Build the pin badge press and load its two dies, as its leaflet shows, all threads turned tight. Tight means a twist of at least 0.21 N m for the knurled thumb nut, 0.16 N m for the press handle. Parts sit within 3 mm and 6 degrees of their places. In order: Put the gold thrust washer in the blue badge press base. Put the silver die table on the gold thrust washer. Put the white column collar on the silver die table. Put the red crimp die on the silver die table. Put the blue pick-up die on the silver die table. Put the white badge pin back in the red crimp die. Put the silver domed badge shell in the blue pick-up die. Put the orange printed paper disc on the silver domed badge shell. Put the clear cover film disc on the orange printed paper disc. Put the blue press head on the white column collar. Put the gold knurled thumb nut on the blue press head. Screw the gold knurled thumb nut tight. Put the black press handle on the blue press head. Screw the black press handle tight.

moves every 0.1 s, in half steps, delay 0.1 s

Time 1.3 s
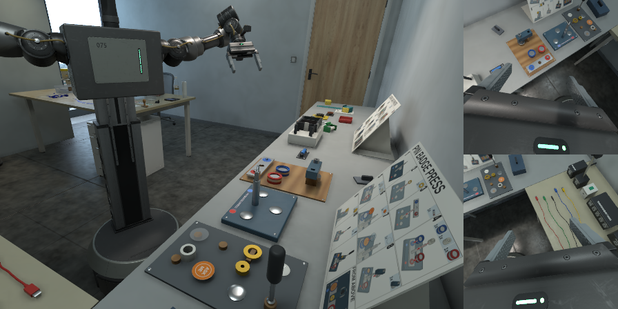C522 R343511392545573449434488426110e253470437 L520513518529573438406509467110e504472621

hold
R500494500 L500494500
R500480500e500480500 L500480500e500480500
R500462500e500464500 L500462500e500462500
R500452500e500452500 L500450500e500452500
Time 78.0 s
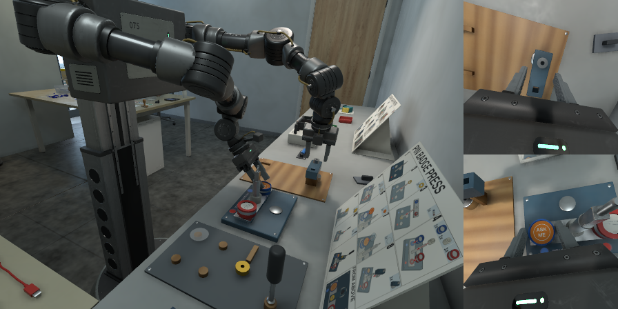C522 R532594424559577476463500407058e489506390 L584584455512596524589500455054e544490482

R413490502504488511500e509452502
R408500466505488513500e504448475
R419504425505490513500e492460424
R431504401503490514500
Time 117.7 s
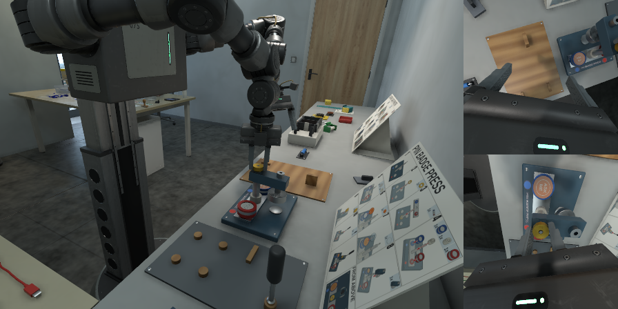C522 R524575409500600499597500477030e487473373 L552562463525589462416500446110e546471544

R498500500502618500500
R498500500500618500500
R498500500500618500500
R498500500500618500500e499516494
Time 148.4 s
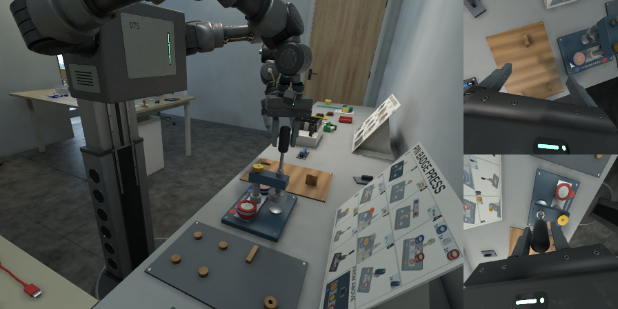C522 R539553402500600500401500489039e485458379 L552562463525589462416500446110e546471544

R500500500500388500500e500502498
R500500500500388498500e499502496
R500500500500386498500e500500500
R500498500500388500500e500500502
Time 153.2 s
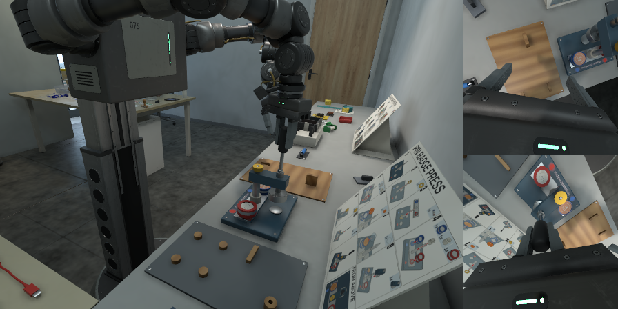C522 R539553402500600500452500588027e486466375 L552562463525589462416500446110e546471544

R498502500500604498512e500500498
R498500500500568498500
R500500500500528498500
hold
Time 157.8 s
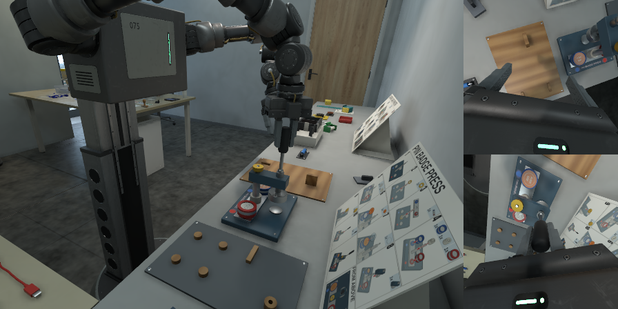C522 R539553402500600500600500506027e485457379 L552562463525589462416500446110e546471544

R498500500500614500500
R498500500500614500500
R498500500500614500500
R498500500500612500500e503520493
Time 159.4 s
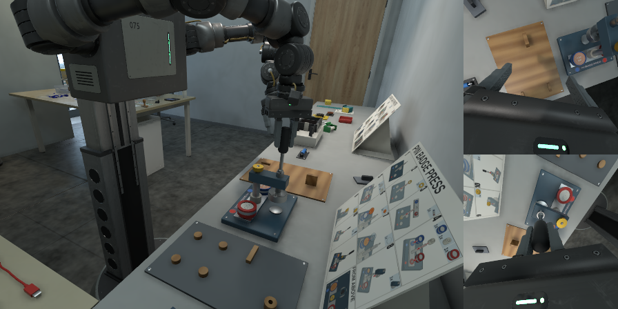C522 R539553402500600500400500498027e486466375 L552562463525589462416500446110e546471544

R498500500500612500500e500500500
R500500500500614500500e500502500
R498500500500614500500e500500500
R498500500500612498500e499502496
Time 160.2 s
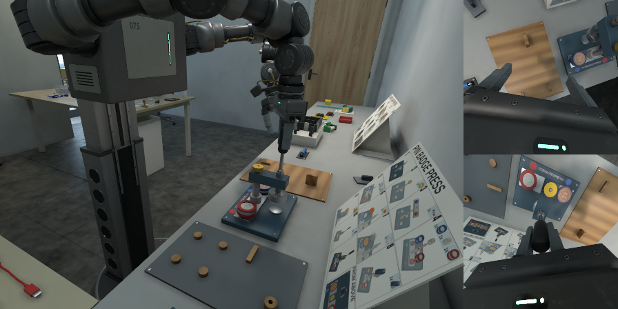C522 R539554402500600500498500600027e486466375 L552562463525589462416500446110e546471544

hold
R500500500500500498500
hold
R500500500500500500500
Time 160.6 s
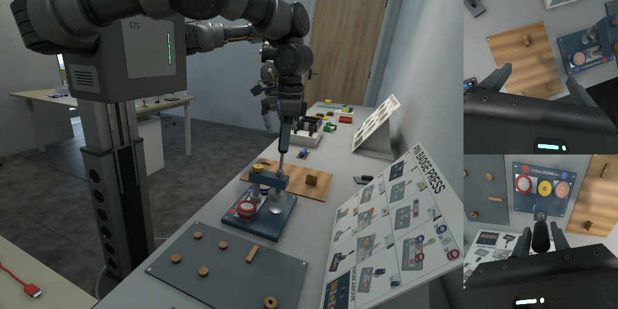C522 R539554402500600500510500599039e486467375 L552562463525589462416500446110e546471544

hold
hold
R500498500500456500500
R500500500500412500500
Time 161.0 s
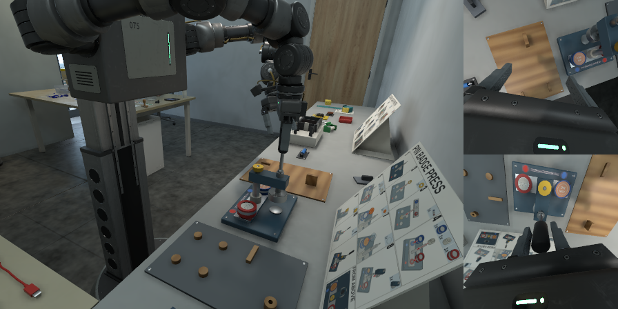C522 R539554402500600500510500599039e486467375 L552562463525589462416500446110e546471544

R500500498500390500500e496472509
R498500500500388500500
R500498500500388500500
R500500500500388500500
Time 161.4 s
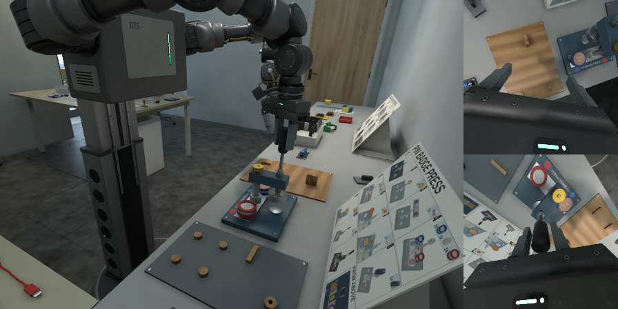C522 R539554401500600500445500583039e486462377 L552562463525589462416500446110e546471544

R500498498500386498500
R500500500500388498500e499490504
R500498500500388500500e500498502
R500500500500388500500e502504502
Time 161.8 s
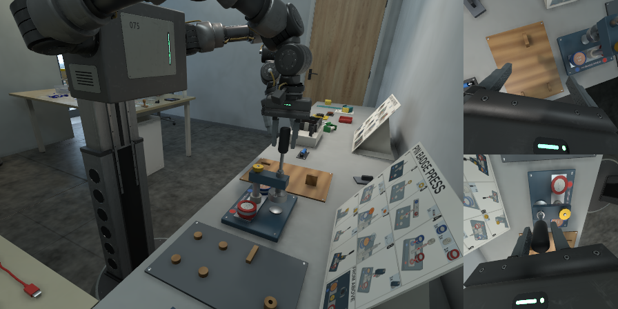C522 R539554402501600500402500519039e485458378 L552562463525589462416500446110e546471544

R500500498500388500500e500500500
R498500500500388500500e500502498
R498500500500386498500e500498500
R500500500500388498500e500498500
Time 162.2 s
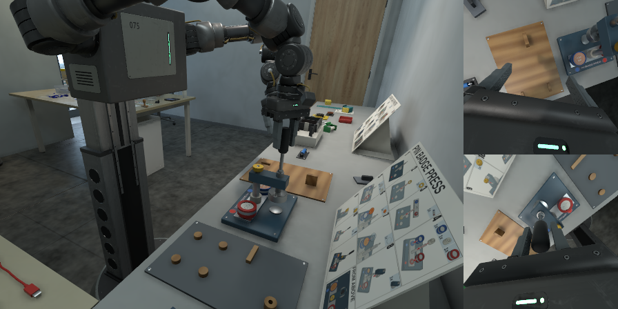C522 R539554402500600500418500443039e485458379 L552562463525589462416500446110e546471544

R500500498500388498500e500498502
R500500500500388500500e501498504
R500500500498388500500e501498506
R500498500500388500500e500500500
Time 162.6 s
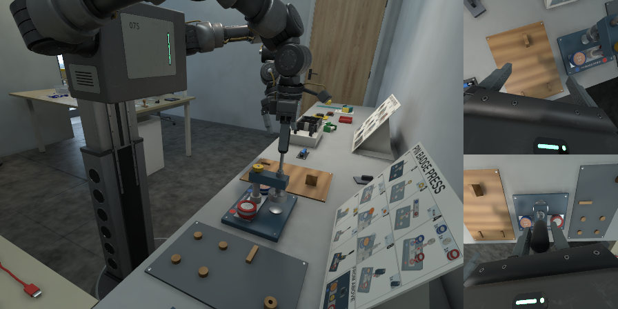C522 R539554401500600500483500401039e485458379 L552562463525589462416500446110e546471544

R500500500500388500500e500502498
R500500500500388500500e500502498
R500500500500386500500e500500500
R498500500500388500500e500500498
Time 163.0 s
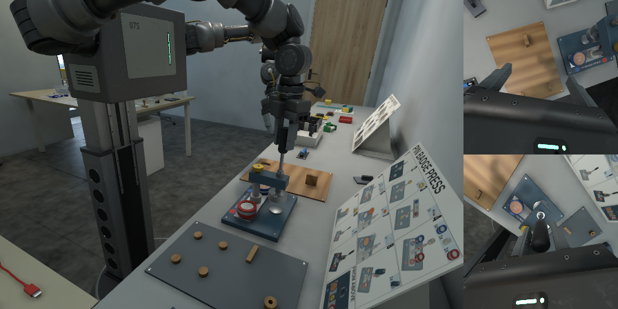C522 R539554401500600500558500419039e485458379 L552562463525589462416500446110e546471544

R498500500500388500500e500500498
R500500500500388500500e498498498
R500498500500388500500e500498502
R500498500500394500500
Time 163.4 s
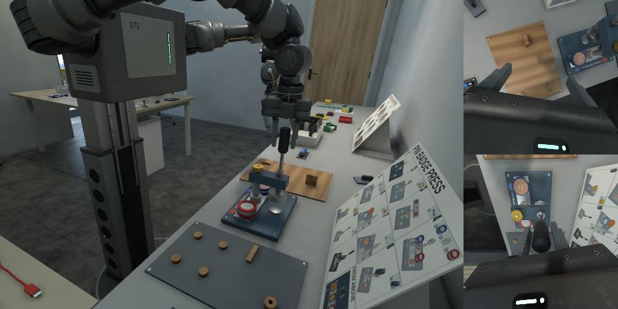C522 R539554402500600500599500485039e485458379 L552562463525589462416500446110e546471544

R500500500500432500500
hold
R500500500500496500500
R500498500500500500461
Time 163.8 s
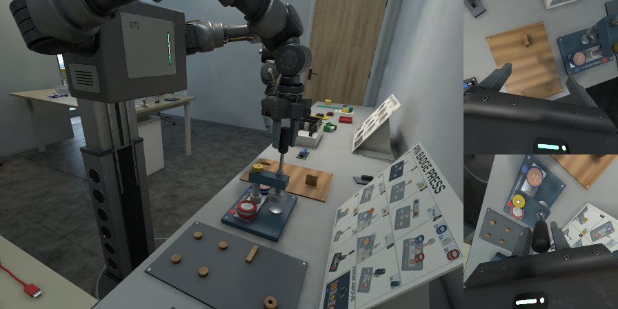C522 R539554402500600500594500534039e485456380 L552562463525589462416500446110e546471544

hold
hold
hold
R498500500500508500500
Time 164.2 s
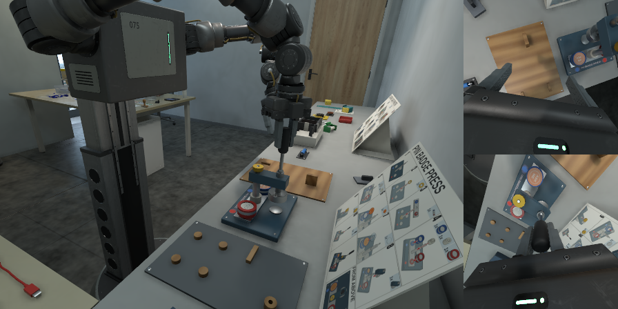C522 R539553402500600500594500534027e485456380 L552562463525589462416500446110e546471544

R498500500500544500500
R500500500500584500500
R500500500500608500500
R498500500500612500500
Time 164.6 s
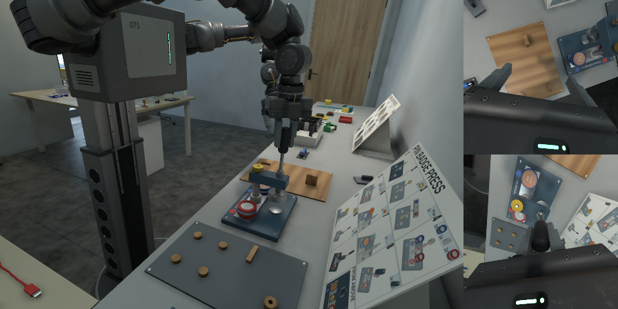C522 R539554402500600500600500506027e485458379 L552562463525589462416500446110e546471544

R498500500500612500500
R498500500500612500500
R498500500500614500500
R498500500500612500500e501516494
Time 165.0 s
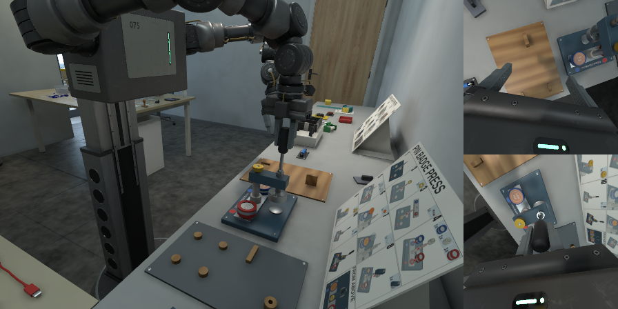C522 R539554402500600500574500433027e486464376 L552562463525589462416500446110e546471544

R498500500500612500500e499506496
R498502500500612500500e500504498
R498502500500612500500e500500500
R498502500500612500500e500502500
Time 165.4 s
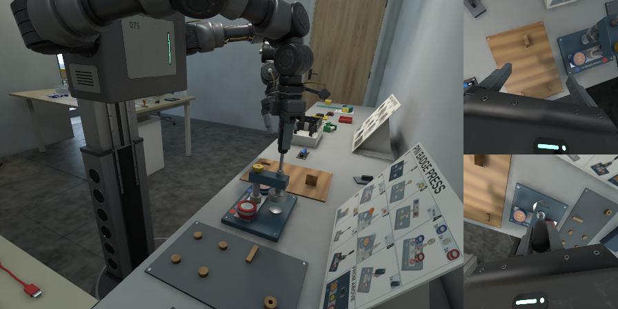C522 R539554402500600500504500400027e486466375 L552562463525589462416500446110e546471544

R498502500500612500500e500502498
R498502500502612500500e499502496
R498502500502614500500e500500498
R498502500500614500500e500502500
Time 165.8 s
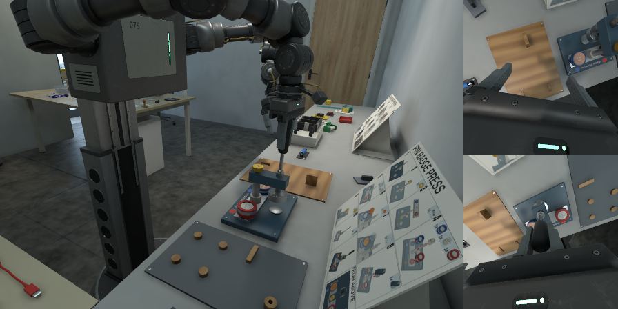C522 R539554401500600500432500427027e486466375 L552562463525589462416500446110e546471544

R498502500500612500500e500500500
R498502500502612500500e500498498
R498502500500612500500e500500500
R498502500500612500500e500502498
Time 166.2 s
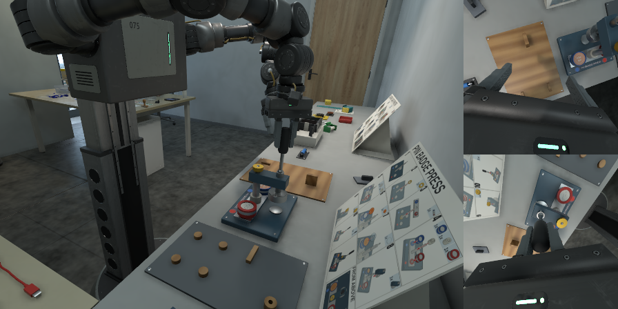C522 R539554401500600500400500498027e486466375 L552562463525589462416500446110e546471544

R498502500500612500500e499506496
R500502500500612500500e497502494
R500500500500612500500e498496498
R500500500500614500500e497500494
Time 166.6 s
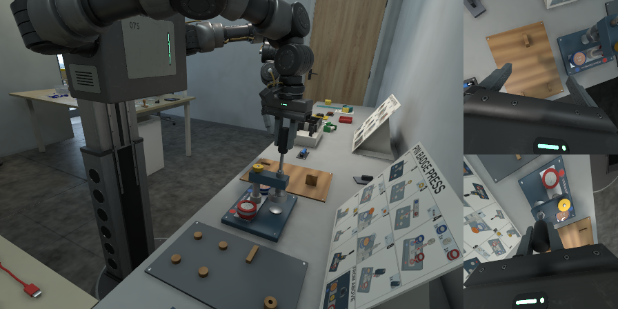C522 R539554401500600500428500570027e487466375 L552562463525589462416500446110e546471544

R500500500500614500500e500502498
R498500500500608500500
R498500500500572500500
R498500500500532500500
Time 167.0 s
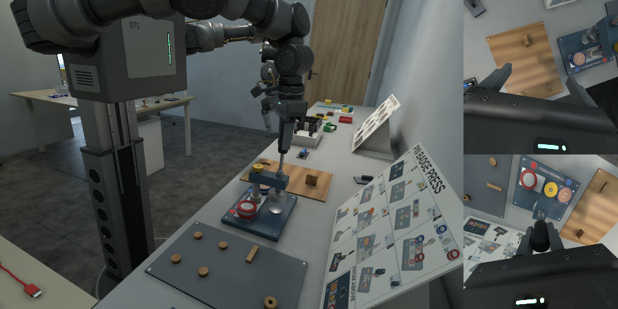C522 R539554402500600500496500600027e487467375 L552562463525589462416500446110e546471544

hold
hold
R500502500500502500519
hold
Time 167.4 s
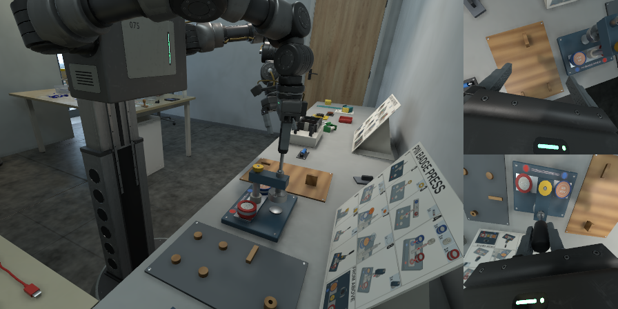C522 R539554402500600500509500600027e487468375 L552562463525589462416500446110e546471544

hold
hold
hold
hold
